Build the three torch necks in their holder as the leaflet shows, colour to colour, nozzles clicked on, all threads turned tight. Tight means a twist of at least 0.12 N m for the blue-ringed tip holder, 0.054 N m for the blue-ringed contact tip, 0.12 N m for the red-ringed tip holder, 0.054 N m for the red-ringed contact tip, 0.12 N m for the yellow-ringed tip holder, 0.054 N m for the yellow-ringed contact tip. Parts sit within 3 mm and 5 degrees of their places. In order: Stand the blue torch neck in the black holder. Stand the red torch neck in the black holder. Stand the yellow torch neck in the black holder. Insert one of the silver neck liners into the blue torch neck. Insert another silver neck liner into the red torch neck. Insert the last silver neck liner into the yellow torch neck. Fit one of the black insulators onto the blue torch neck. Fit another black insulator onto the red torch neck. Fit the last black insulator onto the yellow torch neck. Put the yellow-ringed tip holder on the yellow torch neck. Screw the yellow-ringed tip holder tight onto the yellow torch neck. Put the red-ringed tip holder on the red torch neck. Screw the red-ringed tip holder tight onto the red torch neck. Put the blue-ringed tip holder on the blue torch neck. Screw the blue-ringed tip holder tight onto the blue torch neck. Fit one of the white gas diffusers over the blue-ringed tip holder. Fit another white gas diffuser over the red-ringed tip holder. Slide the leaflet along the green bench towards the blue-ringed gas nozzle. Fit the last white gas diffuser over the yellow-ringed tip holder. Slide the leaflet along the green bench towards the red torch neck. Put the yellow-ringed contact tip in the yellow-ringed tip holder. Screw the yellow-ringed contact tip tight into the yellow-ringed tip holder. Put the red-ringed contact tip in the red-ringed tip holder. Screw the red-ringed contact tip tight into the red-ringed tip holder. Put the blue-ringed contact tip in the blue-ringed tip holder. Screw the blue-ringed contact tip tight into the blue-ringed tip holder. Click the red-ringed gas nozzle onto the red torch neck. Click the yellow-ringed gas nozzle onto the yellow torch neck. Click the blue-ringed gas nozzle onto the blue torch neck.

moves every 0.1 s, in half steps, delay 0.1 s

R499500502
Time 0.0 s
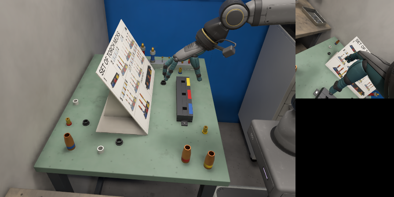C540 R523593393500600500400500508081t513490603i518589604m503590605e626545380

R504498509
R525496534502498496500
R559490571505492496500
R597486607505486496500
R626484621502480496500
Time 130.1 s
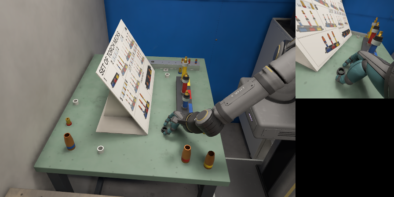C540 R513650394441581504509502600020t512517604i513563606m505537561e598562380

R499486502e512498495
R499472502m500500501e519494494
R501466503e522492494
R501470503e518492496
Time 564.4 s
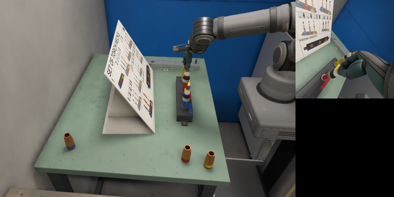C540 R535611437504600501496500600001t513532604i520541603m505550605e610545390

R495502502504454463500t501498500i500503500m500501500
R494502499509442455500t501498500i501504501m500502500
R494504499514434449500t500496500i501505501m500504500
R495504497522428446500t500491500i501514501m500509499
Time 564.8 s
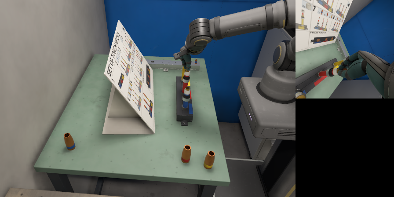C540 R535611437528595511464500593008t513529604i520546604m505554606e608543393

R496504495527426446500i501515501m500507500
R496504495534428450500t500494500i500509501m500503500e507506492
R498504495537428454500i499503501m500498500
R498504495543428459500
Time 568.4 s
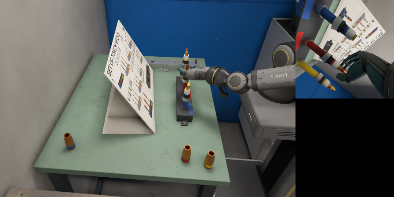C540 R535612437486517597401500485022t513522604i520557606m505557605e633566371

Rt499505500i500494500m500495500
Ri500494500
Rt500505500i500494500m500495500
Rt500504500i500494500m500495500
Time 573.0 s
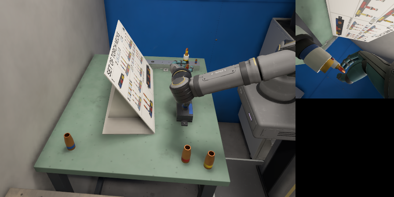C540 R535608437568518572427500569022t513523604i520557605m506557605e594566379

R499458502
R499468502
hold
R501490503
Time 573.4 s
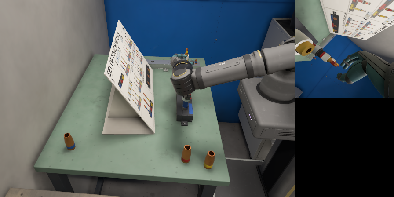C540 R535602437567518572427500569022t513523604i520557605m506557605e596564380

hold
hold
hold
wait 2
R501476507
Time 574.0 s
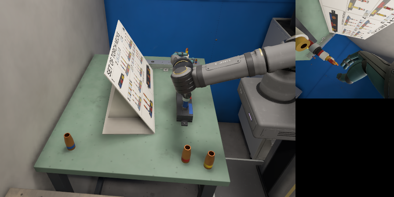C540 R535601437567518572427500569022t513523604i520557605m506557605e596564380

R505454516496498503500t501508499i500497500m499496499
R516434543483490514500t500501500i500499500m500498500e546426532
R529434573469480528500t501506499i500497499m500497499
R542454603451470539500t501515495i499492498m500492498
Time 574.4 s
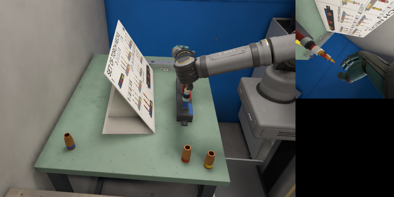C540 R536593442563527573424500565016t513526604i520555605m506555605e602554384

R549484620440464543500t500501500i500499500m500499500
R551520623435464540500t500506498i499497499m500497499e623400617
R549546620433464534500t499490503i501504502m500504502e605440587
R547556614433466532500e584466564
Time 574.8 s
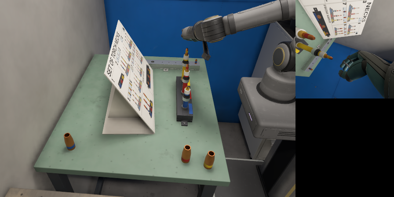C540 R545596464535568565411501546010t513530603i520553605m506552604e622536401

R545558613431466531500i501503501e564474567
R542556607435468528500t500496501i500501500e542472586
R537556600444472524500m500501500e522474601
R531556590451476519500e508478607
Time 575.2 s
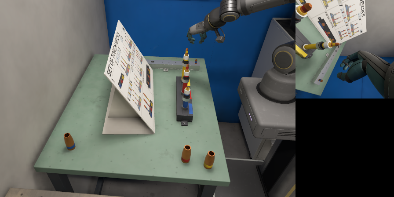C540 R551606479513591539404501529018t513524604i520554605m505554605e630532414

R531558585456478515500e492486607
R530566582456480510500
R530572582457480508500
R524576577461480508500
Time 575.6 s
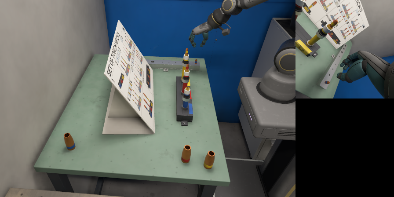C540 R556618491504599514402502517018t513524605i520554605m505555605e626530431

R521576571467482507500
R515572556476486507500
R512568541484492505500
R508556523
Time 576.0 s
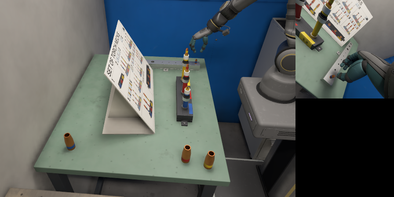C540 R558628499501600501400500510018t513524605i520554605m505555605e610533443

R503542511
R501526503
hold
R498506499
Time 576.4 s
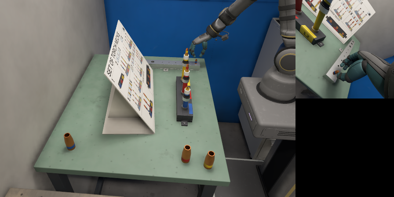C540 R559634501500600500400500509018t513524605i520554605m505555605e606535447

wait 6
R500498500
hold
hold
hold
R498516499
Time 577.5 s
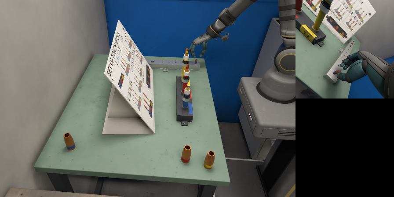C540 R559634500500600500400500509018t513524605i520554605m505555605e606535447

R497532501500498500500
R497540501
R499534502
R499522502
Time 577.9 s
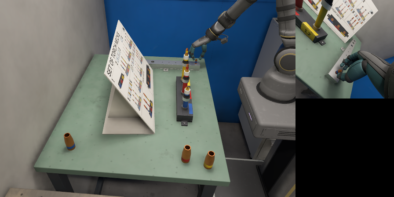C540 R558639501500600500400500508018t513524605i520554605m505555605e603537450

hold
R498504499
hold
hold
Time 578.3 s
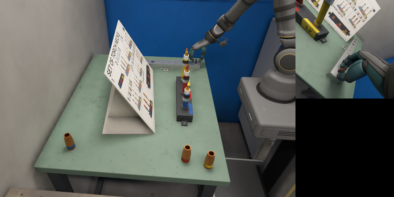C540 R558641500500600500400500509018t513524605i520554605m505555605e603537450

Rt500505500i500495500m500495500
hold
Rt500505500i500494500m500495500
Rt500505500i500494500m500494500
Rt500505500i500494500m500495500
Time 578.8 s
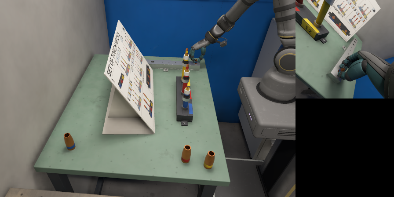C540 R558641500500600500400500509008t513529605i520549606m505550605e603537450

Rt500505500i500494500m500494500
Rt500503499i499498499m500498499
Rt500505498i499499498m500498498
R500488500i499499498
